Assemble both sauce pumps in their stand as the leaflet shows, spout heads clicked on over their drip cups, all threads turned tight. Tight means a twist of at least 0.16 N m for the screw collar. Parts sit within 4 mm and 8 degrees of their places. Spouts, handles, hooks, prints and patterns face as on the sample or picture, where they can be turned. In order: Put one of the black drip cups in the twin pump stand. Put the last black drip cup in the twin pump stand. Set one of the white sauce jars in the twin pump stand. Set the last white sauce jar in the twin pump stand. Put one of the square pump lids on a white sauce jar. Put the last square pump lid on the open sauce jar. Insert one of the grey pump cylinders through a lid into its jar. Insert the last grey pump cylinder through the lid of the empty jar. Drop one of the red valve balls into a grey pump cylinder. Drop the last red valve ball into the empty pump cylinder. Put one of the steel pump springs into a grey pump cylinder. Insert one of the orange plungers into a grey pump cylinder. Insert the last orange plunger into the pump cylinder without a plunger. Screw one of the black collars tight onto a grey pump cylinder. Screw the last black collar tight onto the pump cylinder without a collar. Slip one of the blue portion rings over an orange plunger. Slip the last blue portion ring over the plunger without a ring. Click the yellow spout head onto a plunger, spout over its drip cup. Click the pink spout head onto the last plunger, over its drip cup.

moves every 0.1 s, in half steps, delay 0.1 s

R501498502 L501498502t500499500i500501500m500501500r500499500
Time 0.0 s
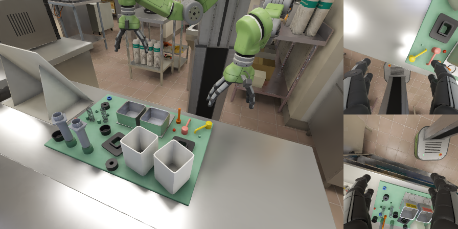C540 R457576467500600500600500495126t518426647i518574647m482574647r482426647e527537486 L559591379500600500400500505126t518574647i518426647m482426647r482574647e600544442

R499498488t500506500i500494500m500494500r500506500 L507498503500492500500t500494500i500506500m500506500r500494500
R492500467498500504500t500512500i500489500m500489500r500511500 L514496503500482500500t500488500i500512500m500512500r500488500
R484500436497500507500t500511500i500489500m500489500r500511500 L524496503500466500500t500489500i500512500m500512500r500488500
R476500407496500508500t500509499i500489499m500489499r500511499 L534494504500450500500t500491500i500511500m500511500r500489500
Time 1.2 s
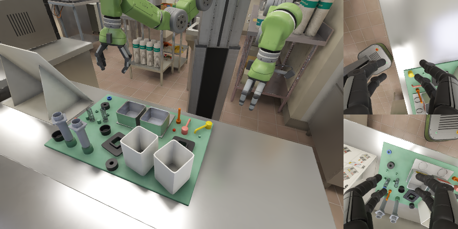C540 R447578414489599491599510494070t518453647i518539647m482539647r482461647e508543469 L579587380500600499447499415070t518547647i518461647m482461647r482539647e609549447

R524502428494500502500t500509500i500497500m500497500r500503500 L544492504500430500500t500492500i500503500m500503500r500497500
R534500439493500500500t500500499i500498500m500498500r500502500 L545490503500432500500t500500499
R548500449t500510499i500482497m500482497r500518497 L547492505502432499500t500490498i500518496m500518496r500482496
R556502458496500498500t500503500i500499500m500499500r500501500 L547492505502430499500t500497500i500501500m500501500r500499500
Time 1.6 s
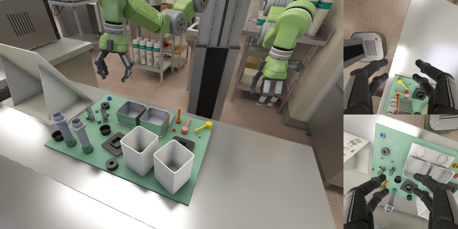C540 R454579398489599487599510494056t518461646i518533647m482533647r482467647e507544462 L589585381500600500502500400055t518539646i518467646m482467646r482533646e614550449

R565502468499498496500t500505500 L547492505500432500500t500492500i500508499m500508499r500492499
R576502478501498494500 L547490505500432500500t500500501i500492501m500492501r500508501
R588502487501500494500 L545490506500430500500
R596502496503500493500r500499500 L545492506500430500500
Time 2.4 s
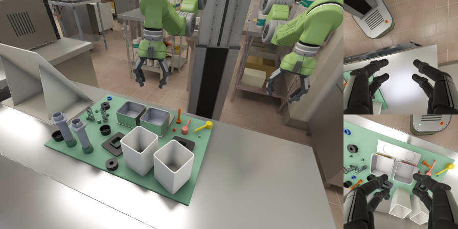C540 R493580394496600492600503494053t518466646i518535647m482535647r482465647e520546466 L608582382500600500587500450053t518535647i518465646m482465646r482535646e621547453

R620502525510500493500 L531494503500454500500
R613504525508500494500 L521496503500468500500
R591504521507500496500 L511496502499482498500
R563500515507498496500
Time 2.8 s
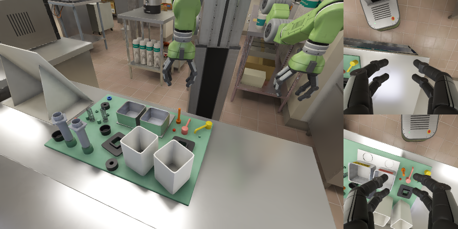C540 R516581398499600498600501494053t518466646i518535647m482535647r482465647e525546471 L613581382500600500597500474053t518535647i518465646m482465646r482535646e622547454

R534500508
R512500504502500499500
hold
hold
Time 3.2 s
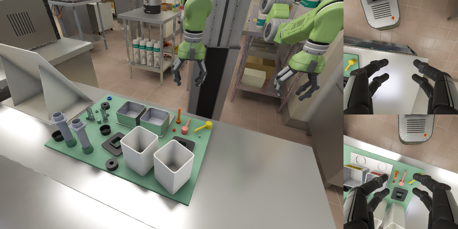C540 R521581399500600500600500495053t518466646i518535647m482535647r482465647e526545472 L613581382500600500597500474053t518535647i518465646m482465646r482535646e622547454

hold
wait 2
R501498504 L501498504
hold
hold
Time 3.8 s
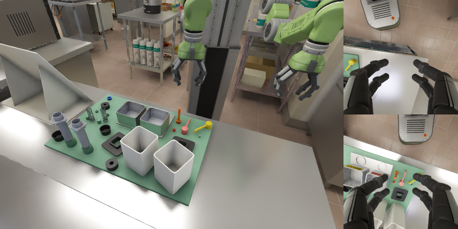C540 R521581400500600500600500495053t518466646i518535647m482535647r482465647e526545472 L613581382500600500597500474053t518535647i518465646m482465646r482535646e622547454

hold
B500499500
B501494497
B504484493
B507472488
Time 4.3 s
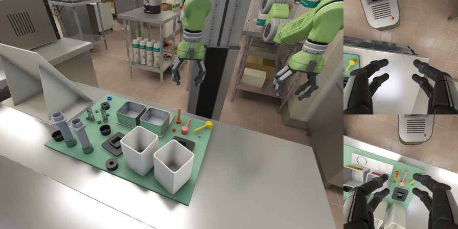C540 R518580400499600500600501494053t518466646i518535647m482535647r482465647e523545472 L610581382500600500596500473053t518535647i518465646m482465646r482535646e619547453

B509462483
B510454479
B511447476
B512442474
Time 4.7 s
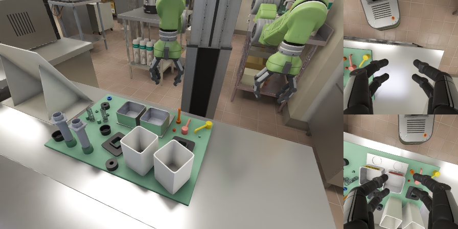C540 R492581400500600500599500488053t518466646i518535647m482535647r482465647e502545472 L582581377500600500595500468053t518535647i518465646m482465646r482535646e597547447

B513439473
B513439473
B512442473
B511446475
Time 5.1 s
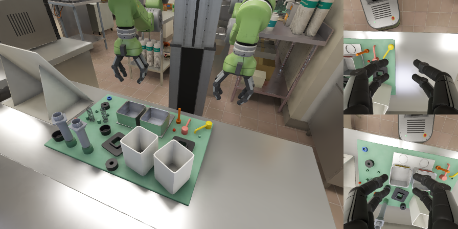C540 R458581404500600500598500480053t518466646i518535647m482535647r482465647e474545475 L546581373500600500592500460053t518535647i518465646m482465646r482535646e566547443

B511451478
B510457481
B507467484
B505478489
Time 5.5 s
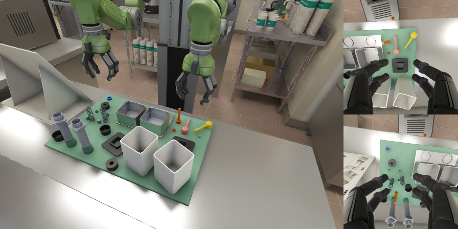C540 R433581408500600500597500474053t518466646i518535647m482535647r482465647e454545478 L519581372501600500589499455053t518535647i518465646m482465646r482535646e544547441

B503488495
hold
hold
hold
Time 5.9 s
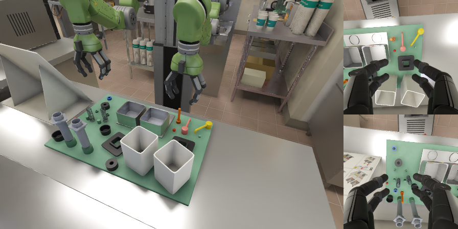C540 R430581409500600500596500473053t518466646i518535647m482535647r482465647e450545479 L516581373500600500589500454053t518535647i518465646m482465646r482535646e540547440

hold
hold
hold
hold
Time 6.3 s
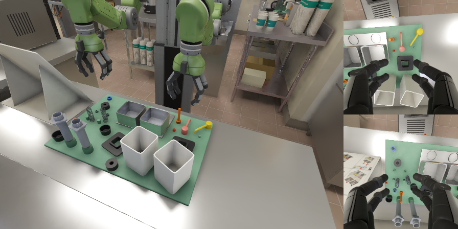C540 R430581409500600500596500473053t518466646i518535647m482535647r482465647e450545478 L516581372500600500589500454053t518535647i518465646m482465646r482535646e540547440

hold
hold
R504500498
R507508487503498500500
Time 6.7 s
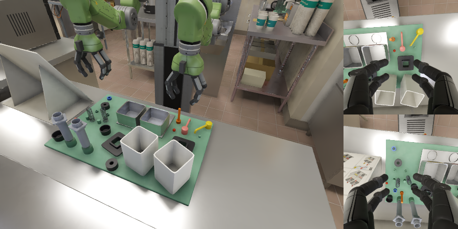C540 R430581409500600500596500473053t518466646i518535647m482535647r482465647e450545478 L516581372500600500589500454053t518535647i518465646m482465646r482535646e540547440

R509520473507494498500e495494468
R516534452511490497500e492484445
R521546434515486495500e491478425 Le500502500
R527554423517484497500e491484408
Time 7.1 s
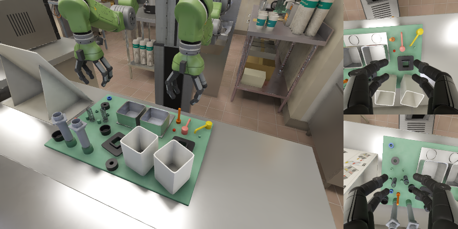C540 R433588399502600509598500480053t518466646i518535647m482535647r482465647e449542467 L516581373500600499589500454053t518535647i518465646m482465646r482535646e540547440

R529558420517484497500
R529560420517484497500
R527562426516484498500
R521568446511488500500
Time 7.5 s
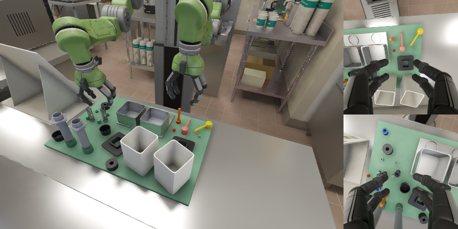C540 R438601383502597524600500492053t518466646i518535647m482535647r482465647e448540445 L516581372500600500589500454053t518535647i518465646m482465646r482535646e540547440

R513570469506494500500
R505558489
R501538499
R500518503
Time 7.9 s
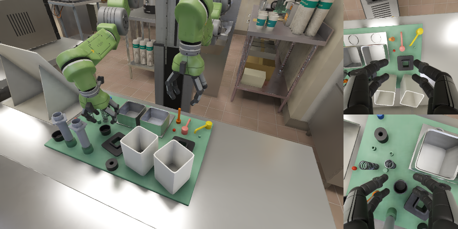C540 R440613378501596527600500494053t518466646i518535647m482535647r482465647e448540437 L516581372500600500589500454053t518535647i518465646m482465646r482535646e540547441

hold
hold
hold
R499516501
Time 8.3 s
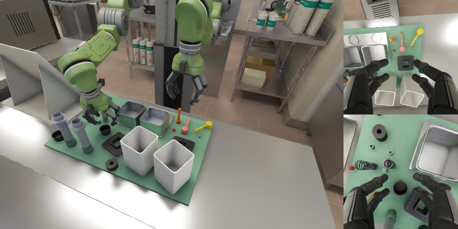C540 R440614378501597526600500494053t518466646i518535647m482535647r482465647e448541438 L516581372500600500589500454053t518535647i518465646m482465646r482535646e540547440

R497530500499500499500
R499530501
R500520500
R500512503
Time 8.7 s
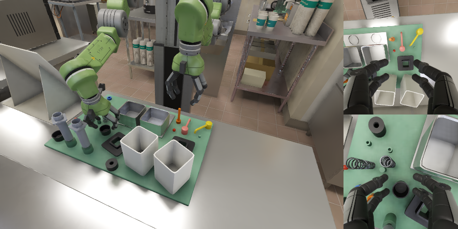C540 R440620378502597526600500494053t518466646i518535647m482535647r482465647e448542436 L516581372500600500589500454053t518535647i518465646m482465646r482535646e540547440

hold
hold
hold
hold
R500502503t500502501i500497500m500497500r500503500
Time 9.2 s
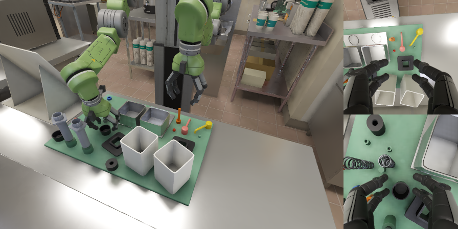C540 R440621378502597526600500494053t518466646i518535647m482535647r482465647e448542437 L516581372500600500589500454053t518535647i518465646m482465646r482535646e540547440

R500504503t500504501i500495500m500495500r500505500
Rt500505500i500495500m500495500r500505500
R500500503t500506500i500495500m500495500r500505500
Rt500506500i500495500m500495500r500505500
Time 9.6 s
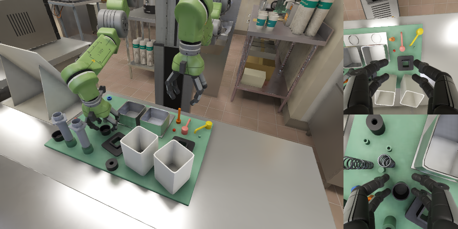C540 R440622378502597526600500494045t518470647i518531647m482531647r482470647e448542436 L516581372500600500589500454053t518535647i518465646m482465646r482535646e540547440

Rt500503499i500496499m500496499r500504499
Rt500506499i500490498m500490498r500510498
Rt500509497i500486496m500485496r500515496
hold
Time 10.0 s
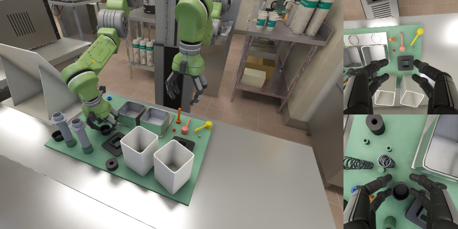C540 R440622378502597526600500494031t518476646i518523646m482527646r482474646e448542436 L516581372500600500589500454053t518535647i518465646m482465646r482535646e540547440

R501486501t500497501i500505501m500499500r500501500
R501468501t500493502i500509503
R503444506m500498500
R506424508500502500500r500502500
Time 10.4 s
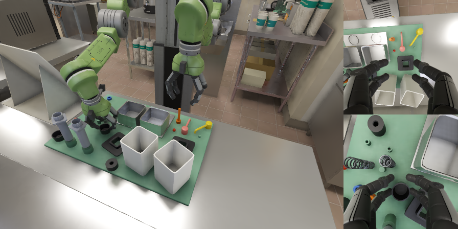C540 R440617378502597526600500494031t518476646i518523646m482527647r482473647e448542438 L516581372500600500589500454053t518535647i518465646m482465646r482535646e540547440

R520420525500506500500r500503500
R539428549500512500500m500496500
R555448567501516501500r500504499
R561464575503518500500r500504499
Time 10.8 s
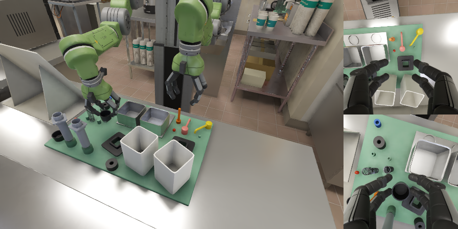C540 R446602384503597524599500488034t518475646i518525647m482527647r482473647e451542449 L516581372500600500589500454053t518535647i518465646m482465646r482535646e540547440

R565480579501518499500m500496499r500505499
R568490579501518499500m500495499
R567498581501520499500r500505499
R565502579501520499500m500495498
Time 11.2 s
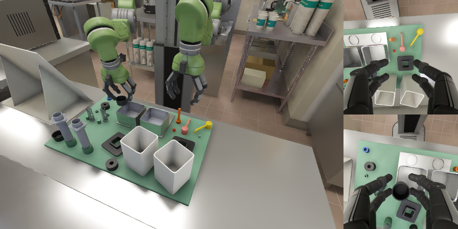C540 R460598400506597523597500475034t518475646i518525647m482527647r482473647e455546465 L516581372500600500589500454053t518535647i518465646m482465646r482535646e540547440

R561522572501518499500r500506499
R552550561503516500500m500494498
R535570542503510500500
R515578519501504499500
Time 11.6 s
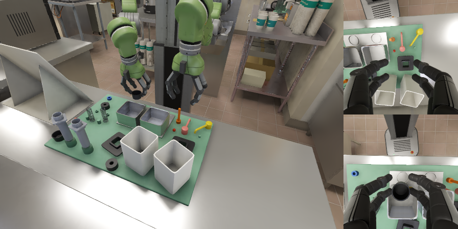C540 R472605414509597523593500464034t518475646i518525647m482526647r482473647e456555477 L516581373500600500589500454053t518535647i518465646m482465646r482535646e540547440

R503566506r500507498
R499546501m500494499
R499522501m500493499
R500506503r500507498
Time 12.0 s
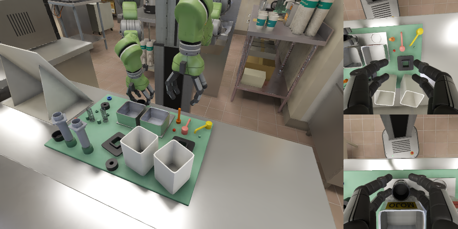C540 R472617415510597523593500463034t518475646i518525647m482527647r482474647e456559478 L516581372500600500589500454053t518535647i518465646m482465646r482535646e540547440

hold
Re500464503
Rm500492498r500507498
hold
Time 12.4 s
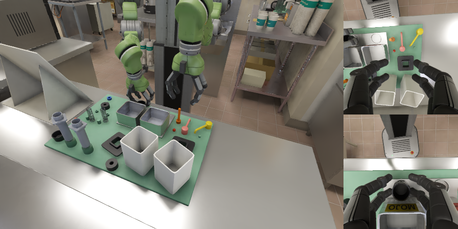C540 R472618415510597523593500463034t518475646i518525647m482527647r482474647e456559478 L516581372500600500589500454053t518535647i518465646m482465646r482535646e540547440

Rm500491498
R501502501r500508498
R501506501500502500500
R500508503m500491498
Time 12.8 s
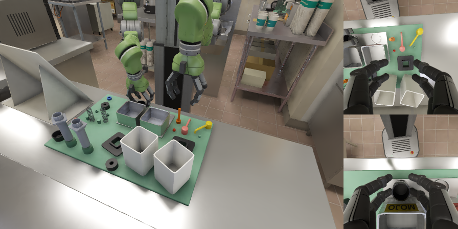C540 R473618415510597523593500462034t518475646i518525647m482526647r482474646e456559478 L516581372500600500589500454053t518535647i518465646m482465646r482535646e540547440

R499508501
R499508501
R500508503m500490497
Rr500509499
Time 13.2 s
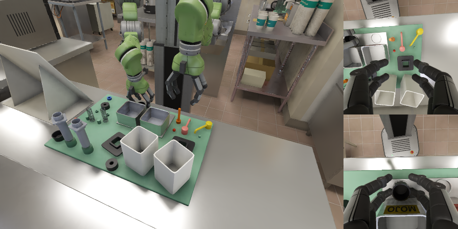C540 R472620415510597523592500462034t518475646i518525647m482526647r482474646e456560477 L516581372500600500589500454053t518535647i518465646m482465646r482535646e540547440

hold
R500502503m500490498
hold
hold
Rt500496500i500504500m500494498r500506498
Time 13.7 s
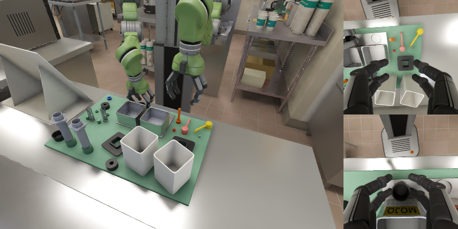C540 R472620415510597523593500462034t518475646i518525647m482526646r482474647e456560478 L516581372500600500589500454053t518535647i518465646m482465646r482535646e540547440

Rt500491500i500510500m500500499r500499499
Ri500509500m500502499r500498499
R500500503m500503499r500497499
Rm500504500r500496500
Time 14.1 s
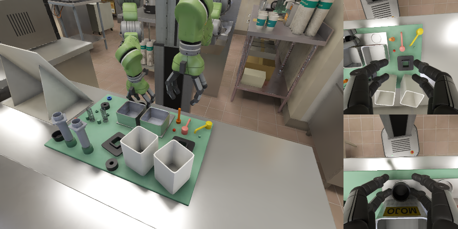C540 R472621415510597523593500462051t518466646i518533647m482528645r482472646e456560478 L516581372500600500589500454053t518535647i518465646m482465646r482535646e540547440

R500496503m500505501r500495501
Rm500505501r500495501
hold
hold
